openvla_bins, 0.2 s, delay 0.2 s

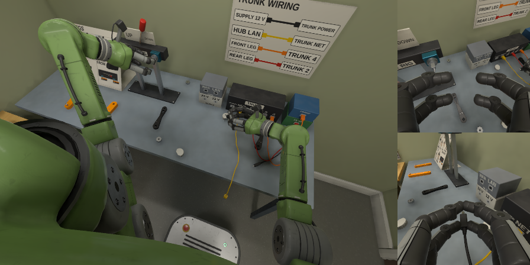R 139 -73 730, -67 -35 65, 70 -60 39, 0, tips 18 -5 145, 18 5 145, -18 11 146, -18 -11 146. L -186 -252 618, 53 -13 84, 73 58 -37, 32, tips 18 24 130, 18 -24 131, -18 -24 131, -18 23 131. Base. Camera 1491, 0 -54 -84

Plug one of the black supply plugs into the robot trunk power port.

128 128 128 128 128 128 1 128 128 128 128 128 128 128 128 128 128 128 128 128 128 128 128 128 128 64 128 128 128 128 128 128 128 128 128 128 128 128 127 135 128
